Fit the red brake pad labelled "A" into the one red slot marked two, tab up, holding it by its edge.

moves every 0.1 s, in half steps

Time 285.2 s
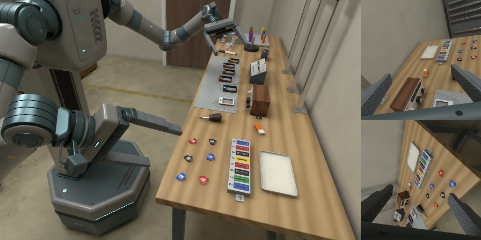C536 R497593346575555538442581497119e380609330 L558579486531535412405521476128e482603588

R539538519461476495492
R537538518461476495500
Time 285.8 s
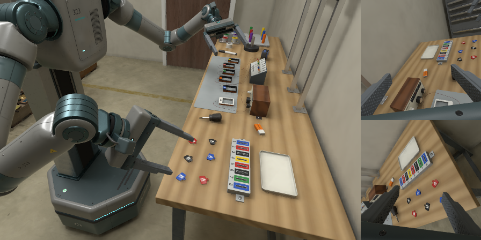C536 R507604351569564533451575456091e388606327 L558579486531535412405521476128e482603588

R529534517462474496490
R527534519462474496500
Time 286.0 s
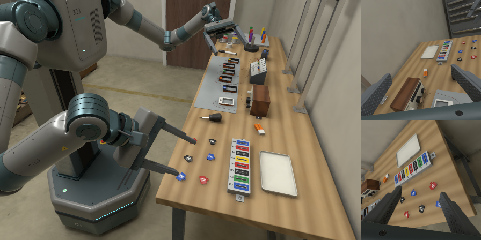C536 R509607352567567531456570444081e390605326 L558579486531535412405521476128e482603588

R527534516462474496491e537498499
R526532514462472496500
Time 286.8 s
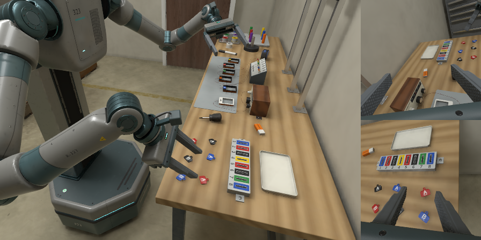C536 R518619357561577520483537408061e402603326 L558579486531535412405521476128e482603588

R518528511463470498500
R516528509465470499500
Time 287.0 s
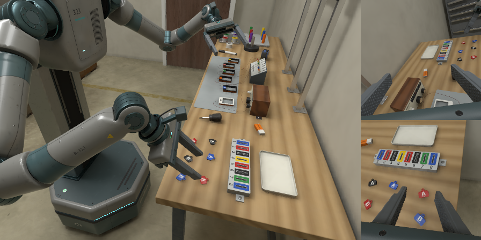C536 R520621358560579517492526404061e404602326 L558579486530535412405521476128e482603588

R515528508465470499500
R514524506467474500500
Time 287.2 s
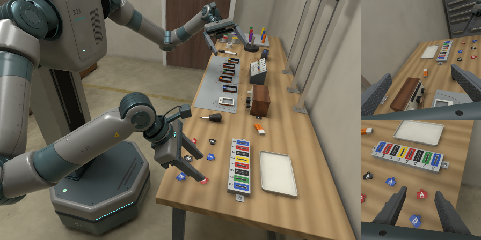C536 R521624359558580513501516401061e406602326 L558579486530535412405521476128e482603588

R514520506470476500500
R510516505476480500500
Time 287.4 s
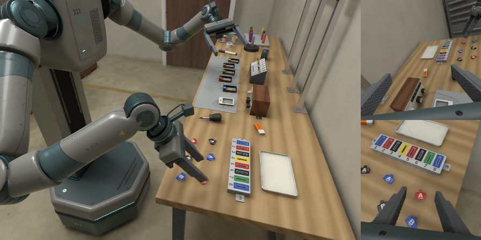C536 R523626359557581510508507401061e408601326 L558579486530535411405521476128e482603588

R507512505482484500500
R503506503489490499500
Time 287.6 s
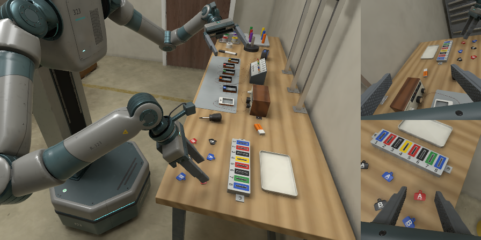C536 R523627360557582509513502401061e410601326 L558579486530535411405521476128e482603588

hold
hold
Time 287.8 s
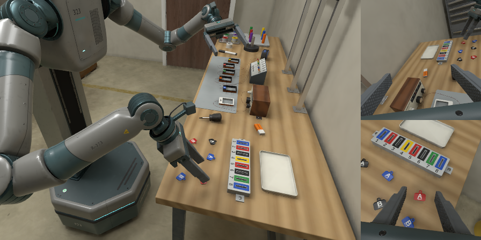C536 R523627360557582508514500401061e410601326 L558579486530535411405521476128e482603588

hold
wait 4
R505514503500500500481
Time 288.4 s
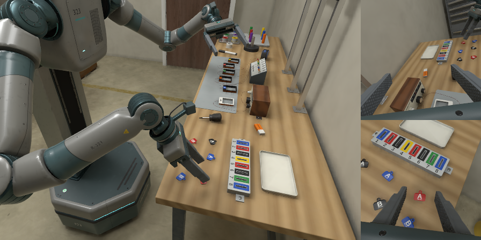C536 R523627360557582508514500401061e410601326 L558579486530535411405521476128e482603588

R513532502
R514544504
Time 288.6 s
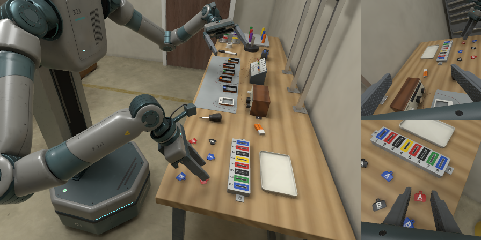C536 R525630360557582508514500401042e411602327 L558579486530535411405521476128e482603588

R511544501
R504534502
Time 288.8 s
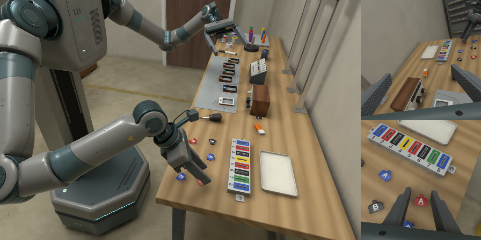C536 R526634360557582508514500401042e411604328 L558579486530535411405521476128e482603588

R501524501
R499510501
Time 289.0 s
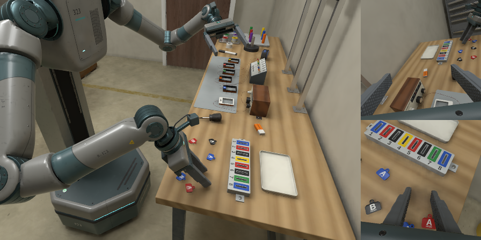C536 R526637360557582508514500401042e410605329 L558579486530535411405521476128e482603588

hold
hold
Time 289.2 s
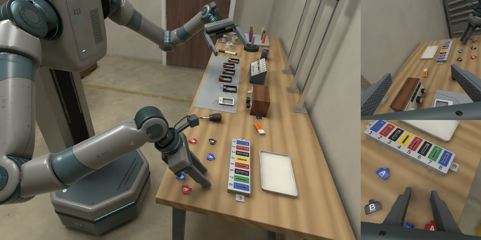C536 R526637360557582508514500401042e410605329 L558579486530535411405521476128e482603588

hold
R493488495499500501494
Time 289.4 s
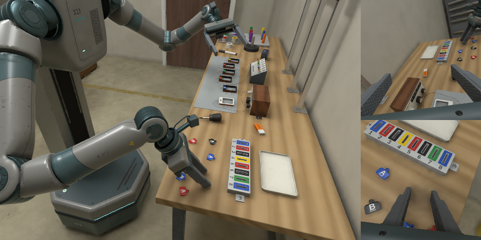C536 R526637360557582508514500401042e410605329 L558579486530535411405521476128e482603588

R486478491
R471474480
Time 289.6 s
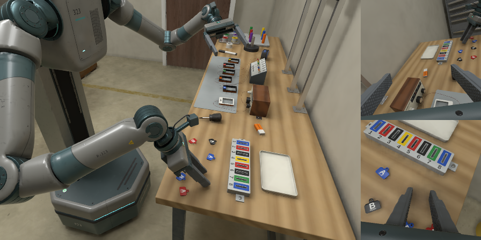C536 R525636359557582508514500401036e410604328 L558579486530535411405521476128e482603588

R458478473
R448490466500502500500
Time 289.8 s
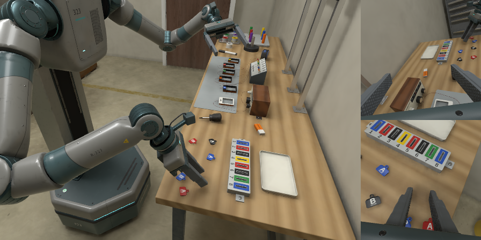C536 R522634357556582508514500401036e407602326 L558579486530535411405521476128e482603588

R448500466
R458512471
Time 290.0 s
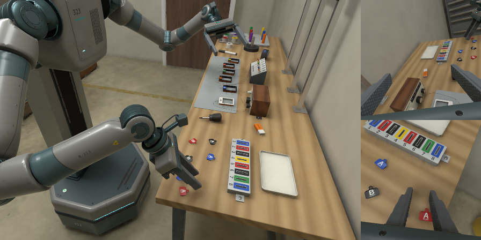C536 R518634354557582507513500401036e401600324 L558579486530535411405521476128e482603588

R469516477
R479518489
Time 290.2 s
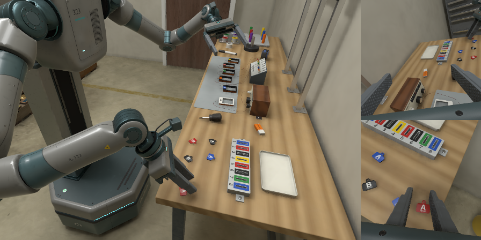C536 R515635352557582507513500401036e397598322 L558579486530535411405521476128e482603588

R489514494
hold
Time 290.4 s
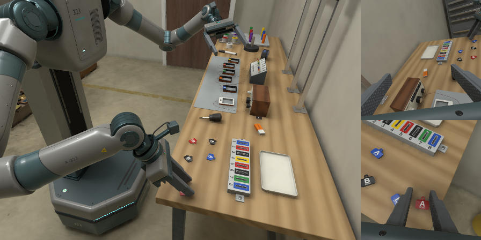C536 R514637351557582508513500401036e396598322 L558579486530535411405521476128e482603588

R497502500
hold
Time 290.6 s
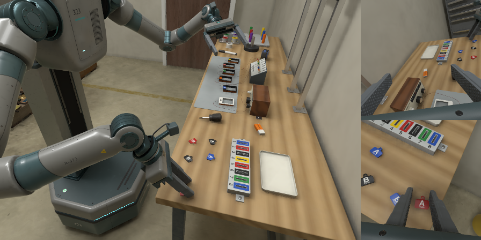C536 R514637351557582507513500401036e395598322 L558579486530535411405521476128e482603588

hold
hold
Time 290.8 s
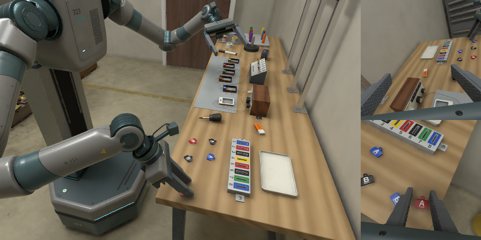C536 R513637351557582507513500401036e395598322 L558579486530535411405521476128e482603588

hold
hold
R499488501500502500506
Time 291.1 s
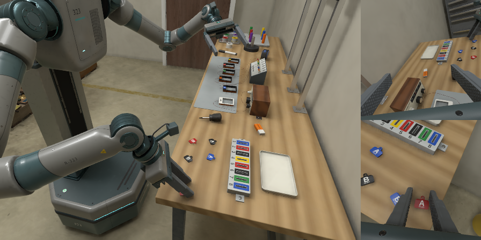C536 R513637351556582507513500401036e395598322 L558579486530535411405521476128e482603588

R496480498
R489478494
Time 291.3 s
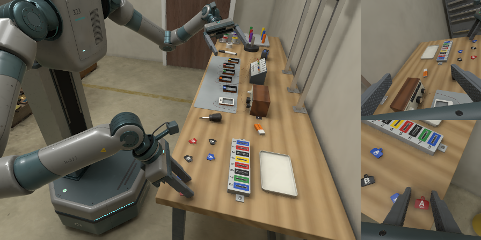C536 R513636351557582507513500401042e396598322 L558579486530535411405521476128e482603588

R484486491500504500500
R482500492
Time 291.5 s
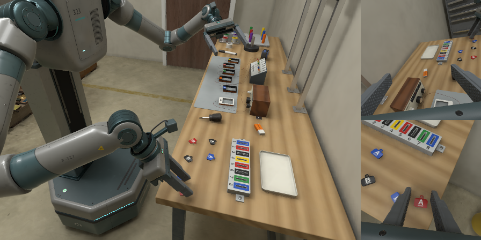C536 R512634350557582507512500401042e394597321 L558579486530535411405521476128e482603588

R488512495
R493516498
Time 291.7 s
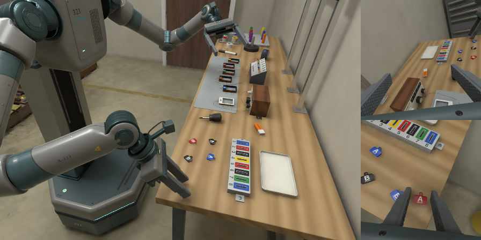C536 R511635350557582506511500401042e393596321 L558579486530535411405521476128e482603588

R497512500
hold
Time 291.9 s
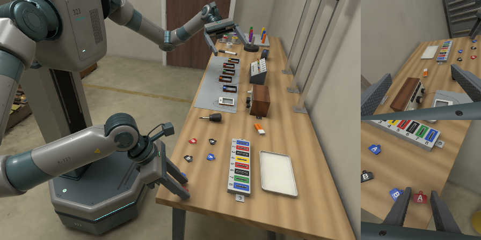C536 R511637349557582506511500401042e392597321 L558579486530535411405521476128e482603588

hold
hold
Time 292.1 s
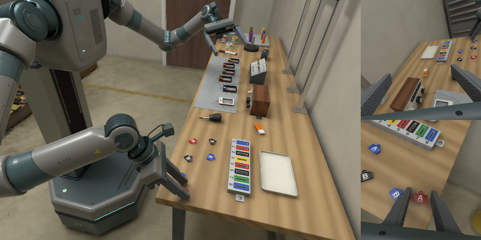C536 R511637349557582506511500401042e392597321 L558579486530535411405521476128e482603588

R497498500500500500460
R499498499500500500460
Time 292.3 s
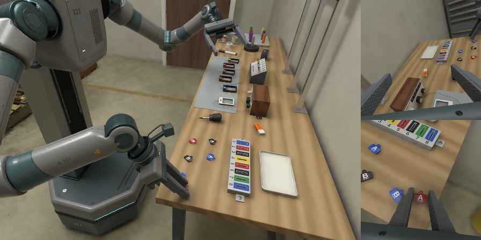C536 R511637349557582506511500401029e392597321 L558579486530535411405521476128e482603588

R500498500500500500469
hold
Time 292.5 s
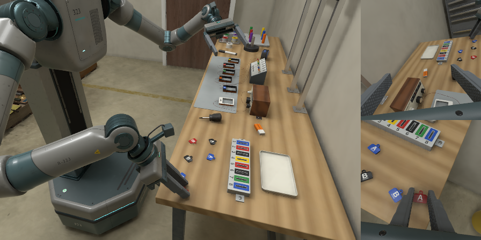C536 R511637349557582506511500401029e392597321 L558579486530535411405521476128e482603588

R499498501
R499496501499494499500
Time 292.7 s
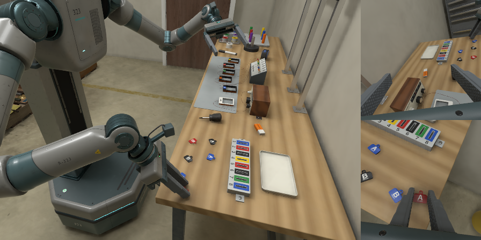C536 R511637349557582506511500401029e393597321 L558579486530535411405521476128e482603588

R499492501500488497500
R499488501501476499500
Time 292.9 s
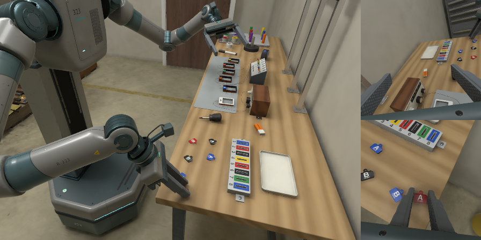C536 R511637349557582508515500401029e392596321 L558579486530535411405521476128e482603588

R497488500500468500500e501480489
R499488501500460500500
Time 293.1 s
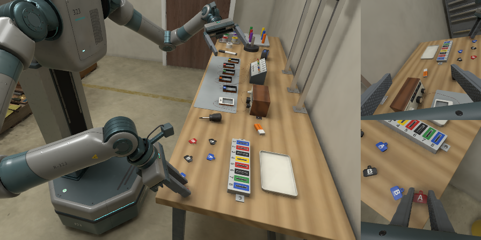C536 R511636349555582514525500403029e392594319 L558579486530535411405521476128e482603588

R497492503500456500500
R497492503500454500500
